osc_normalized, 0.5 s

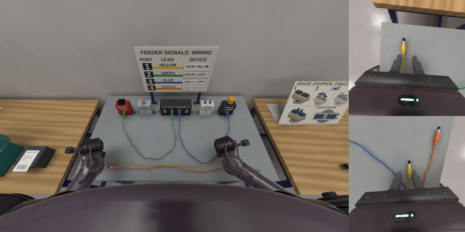R 332 -287 60, 11 -41 -91, -96 -26 0, 30. L 306 419 59, 2 42 -91, 100 -2 1, 30. Base. Head 0 55. Camera 124 0 724, 57 0 -82, 0 -100 0

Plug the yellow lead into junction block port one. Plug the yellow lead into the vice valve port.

[-0.051, 0.011, -0.011, -0.001, -0.005, -0.057, 0.45, -0.062, 0.090, -0.005, 0.000, 0.008, 0.082, 0.46, 0.000, 0.000, 0.000, 0.000, 0.000]
